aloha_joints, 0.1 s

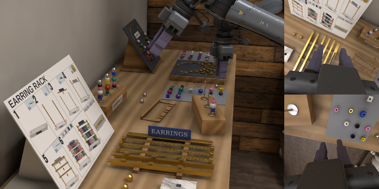R joints -23 22 -44 119 19 -88 13, 193 -101 122, 0 1 -100, 28 -96 -1, 26. L joints -14 0 4 134 13 -85 -8, 431 301 327, 56 7 -82, 14 -99 1, 40. Torso joints 699. Base. Camera 364 1515 655, 8 -93 -36, -100 -9 1
[-0.246, 0.005, 0.071, 2.338, 0.224, -1.486, -0.148, 0.43, -0.393, 0.377, -0.768, 2.073, 0.332, -1.528, 0.225, 0.28, 0.699, 0.000, 0.000, 0.000]

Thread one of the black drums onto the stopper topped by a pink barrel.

[-0.246, 0.007, 0.070, 2.338, 0.224, -1.485, -0.145, 0.43, -0.533, 0.312, -0.590, 2.026, 0.391, -1.402, 0.234, 0.28, 0.699, 0.000, 0.000, 0.000]
